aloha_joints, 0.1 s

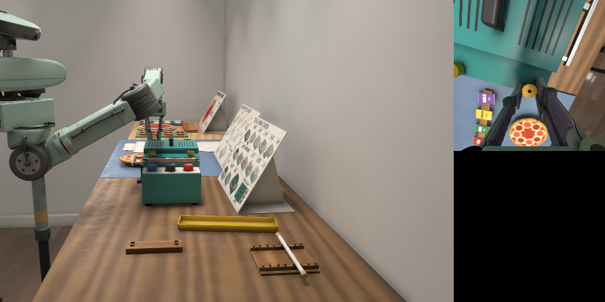R joints -27 118 -82 87 -62 98 164, 350 504 172, -1 0 -100, -72 -70 0, 24. Torso joints 616. Base. Camera 1209 -1003 473, -34 92 -20, 94 35 2
[-0.478, 2.058, -1.434, 1.511, -1.083, 1.716, 2.858, 0.20, 0.616, 0.000, 0.000, 0.000]

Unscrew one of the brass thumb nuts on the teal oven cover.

[-0.487, 2.010, -1.388, 1.507, -1.130, 1.761, 2.440, 0.12, 0.617, 0.000, 0.000, 0.000]
